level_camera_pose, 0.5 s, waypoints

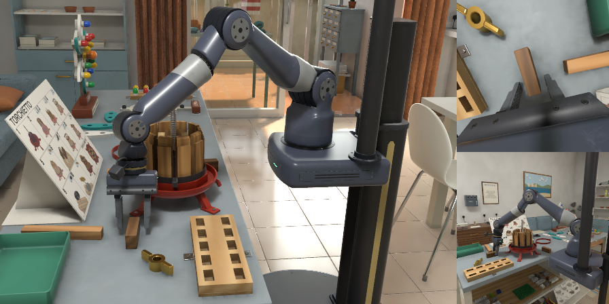R -206 558 1017, 2 98 -19, -100 0 -8, 49. Base. Camera 587, 1 35 94, 100 -2 0
R448639504502598481400500492049 B500500500

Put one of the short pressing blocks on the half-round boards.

R449639504502598480400500492000
